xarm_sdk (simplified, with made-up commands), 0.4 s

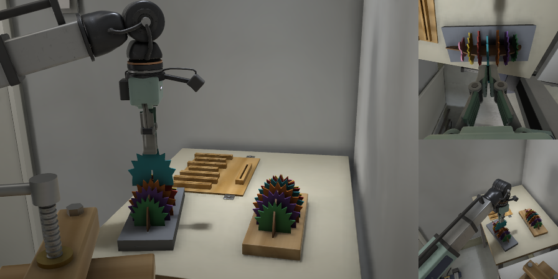R 374 -555 156, 1 2 -100, -97 -24 -1, 2. Base. Camera -369 -871 401, 93 25 -28, 25 -97 -3
arm.set_servo_cartesian([374.2, -555.0, 156.2, -179.5, 0.9, -76.4])
arm.set_gripper_position(20)
base.move(0.0, 0.0, 0.0)

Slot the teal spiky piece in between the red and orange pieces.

arm.set_servo_cartesian([374.5, -554.9, 109.2, -179.4, 0.8, -76.3])
arm.set_gripper_position(0)
base.move(-0.3, 0.0, 0.0)
